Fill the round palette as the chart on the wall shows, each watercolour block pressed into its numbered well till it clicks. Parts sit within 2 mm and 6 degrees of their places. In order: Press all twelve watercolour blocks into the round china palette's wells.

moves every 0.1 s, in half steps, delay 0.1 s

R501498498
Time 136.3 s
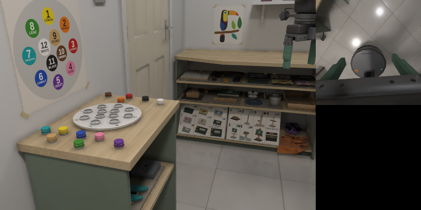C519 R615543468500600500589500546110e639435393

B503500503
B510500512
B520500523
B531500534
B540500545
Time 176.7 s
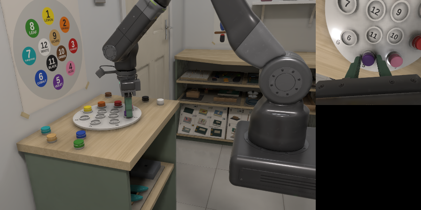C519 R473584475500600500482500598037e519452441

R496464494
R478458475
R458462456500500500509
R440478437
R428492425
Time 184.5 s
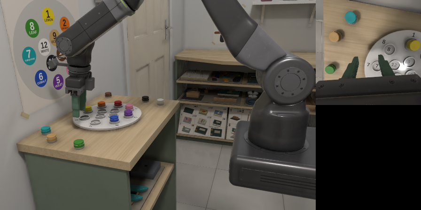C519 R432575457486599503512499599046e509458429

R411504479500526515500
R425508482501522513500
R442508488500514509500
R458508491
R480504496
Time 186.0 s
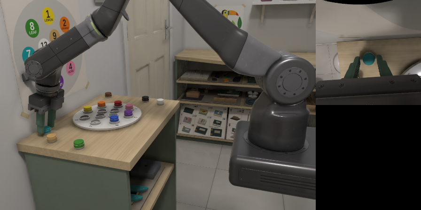C519 R408586451477597507530500595039e493474425

hold
R502498501502500501461
hold
R503498499500500500500
hold
hold
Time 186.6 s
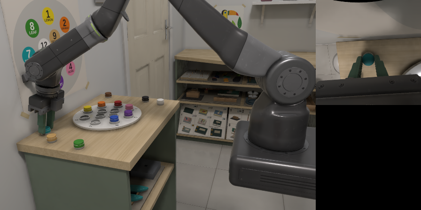C519 R408586450477597507530500595028e493474425

hold
R502480501
R504460502
R517444505
R535444511
R563460521
R588482528
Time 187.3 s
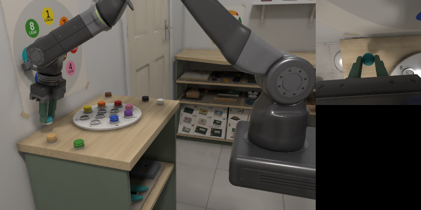C519 R414575452477597507530500595028e502464426

R600494531
R600498531
R590504528
R577510525
R557512519
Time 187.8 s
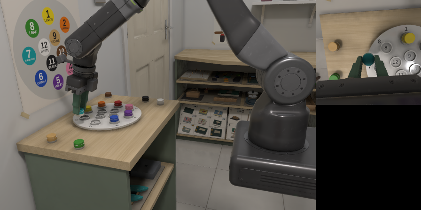C519 R439575460477597507530500595028e514453430

R541510511
R524506506
hold
hold
hold
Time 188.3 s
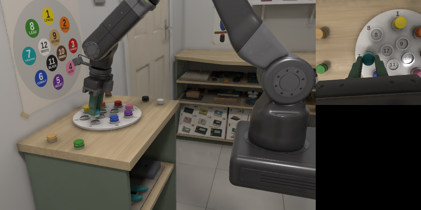C519 R446577463477597507530500595028e516452431

hold
hold
R501498498
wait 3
R502510501
R502520501
R502522501
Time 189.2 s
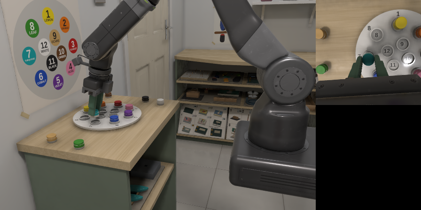C519 R446577462477597507530500595028e516452431

R503518499
R503514499
R500512500
R500512500
R502510501
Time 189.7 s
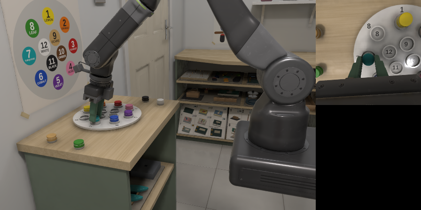C519 R446583462477597507530500595028e513455431

R503508499
hold
hold
R503506499498500499514
R503502499498500499509
hold
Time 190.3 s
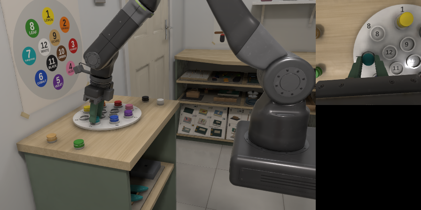C519 R446583463477597507530500595028e512455431

R503502499500500500500
R500500500
hold
hold
R503496499
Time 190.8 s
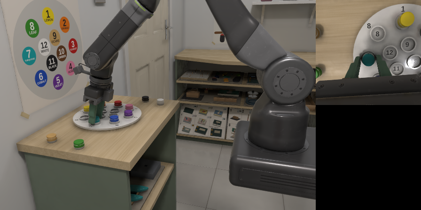C519 R446584462477597507530500595037e512455431

R503484499
R502470496
R500462480498500495500
R496462459495500487509
R492474433496500485500
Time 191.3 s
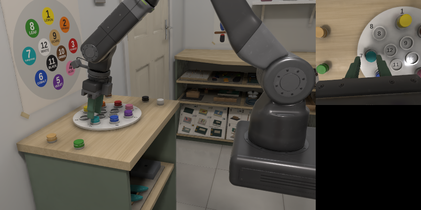C519 R446576458482598506530500595037e515452429

R491490415496500485500
R491498406496500485500
R491502406494500484500
R493506416494500484500
R494508430495500487500
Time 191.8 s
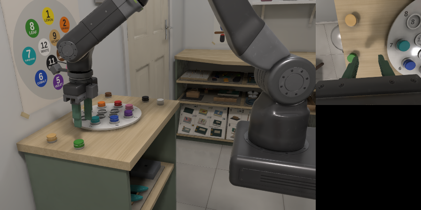C519 R443576436495600502530500595046e513454419

R495508446497500492500
R497506462
R500504480
hold
hold
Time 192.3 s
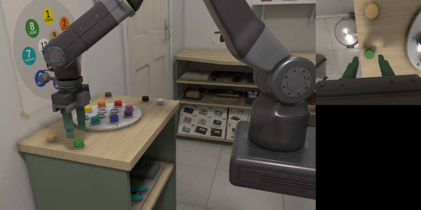C519 R441578425500600500530500595046e509457413

hold
hold
R504522502
R505542502500500500493
R504542502
R502528501
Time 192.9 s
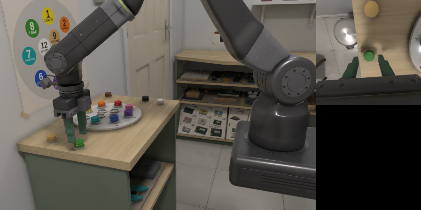C519 R442584425500600500530500595046e506460413

R504514502
hold
R502498501
R502498501500500500461
R502498501
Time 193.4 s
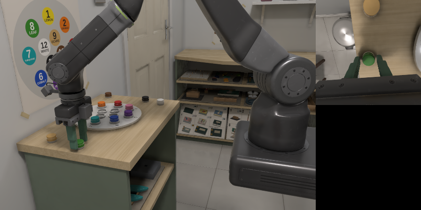C519 R442587425500600500530500595030e505461413

hold
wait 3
R502480501
R501462503
R499448513
R498446530
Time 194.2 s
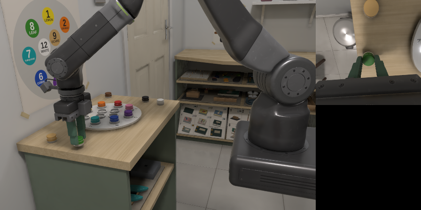C519 R442581426500600500530500595028e508457414

R494460559
R488478587
R485492598
R485498598
R485500598
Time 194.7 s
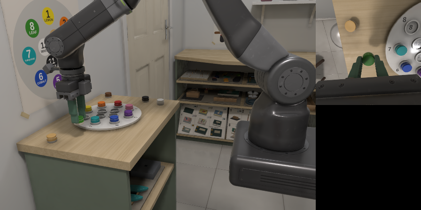C519 R439574443500600500530500595028e508457423

R488500597
R488506587
R490510572
R493512556
R496508540
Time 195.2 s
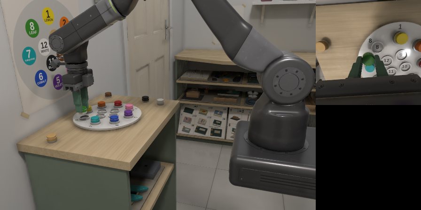C519 R435576468500600500530500595028e504463435

R497504521
hold
hold
hold
R503510499
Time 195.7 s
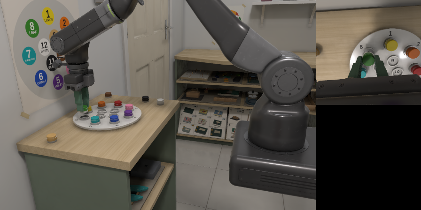C519 R434577473500600500530500595028e503466438

R504520502
R502522501
R502518501
R503514499
R503512499
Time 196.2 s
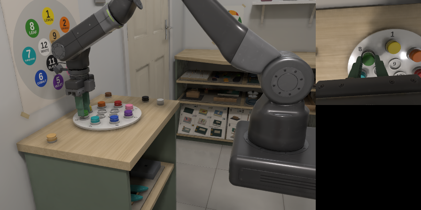C519 R435582473500600500530500595028e501468439

R503510499
R503510499
R503508499
hold
hold
R503506499498500499514
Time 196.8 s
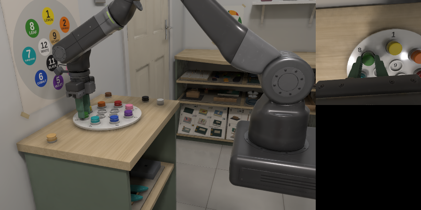C519 R434584473500600500530500595028e500469439

R503502499498500499509
R503502499500500500500
hold
hold
hold
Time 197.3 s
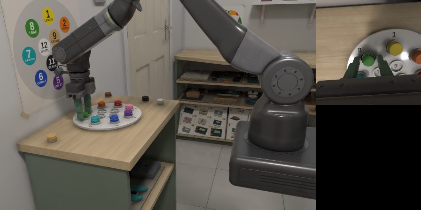C519 R435584473500600500530500595037e500469439

hold
R500496500
R500484500
R500470496
R495460481
R486458461501500503509
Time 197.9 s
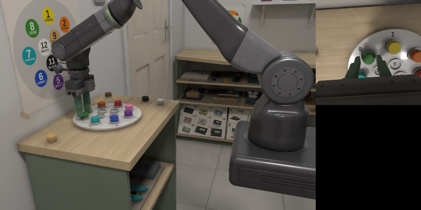C519 R434581473500600500530500595037e501467439

R473472436
R464488417501500503500
R459498410501500503500
R460500411501500503500
R467506420500500504500
